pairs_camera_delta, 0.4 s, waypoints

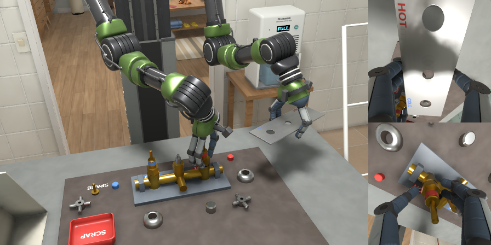R 59 103 991, 0 88 47, -58 39 -72, 41, tips 0 -29 145, 12 29 147, -12 29 147. L 304 16 1002, 4 85 52, 59 40 -70, 56, tips 0 38 145, 12 -35 146, -12 -35 146. Base. Camera 693, -4 -86 -51

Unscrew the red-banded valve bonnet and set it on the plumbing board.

R: position x=-1 y=+0 z=+0 rotation rx=+2.2 ry=+49.5 rz=+29.1 grip=+1 thumb thumb_x=+0 thumb_y=-1 thumb_z=+0 index index_x=+0 index_y=+0 index_z=+0 middle middle_x=+0 middle_y=+0 middle_z=+0 | L: position x=-1 y=-1 z=+0 grip=-15 thumb thumb_x=+0 thumb_y=-8 thumb_z=-1 index index_x=+0 index_y=+5 index_z=-1 middle middle_x=+0 middle_y=+4 middle_z=+0 | base forward=+0 left=+0 turn_left=+0.0
